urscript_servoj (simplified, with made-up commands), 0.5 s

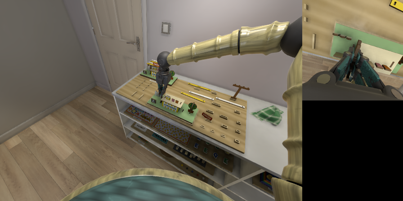R joints 118 18 55 97 116 65 88, 743 28 125, 1 0 -100, -40 -92 0, 5. Torso joints 577. Base. Head 9 44. Camera 130 12 629, 71 11 -69, 15 -99 0
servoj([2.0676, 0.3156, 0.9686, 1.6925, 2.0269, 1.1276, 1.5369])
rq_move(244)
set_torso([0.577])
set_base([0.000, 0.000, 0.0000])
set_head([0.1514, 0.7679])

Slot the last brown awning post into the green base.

servoj([2.0630, 0.3143, 0.9680, 1.6909, 2.0312, 1.1289, 1.5344])
rq_move(216)
set_base([0.000, 0.000, 0.0002])
set_head([0.1526, 0.7679])
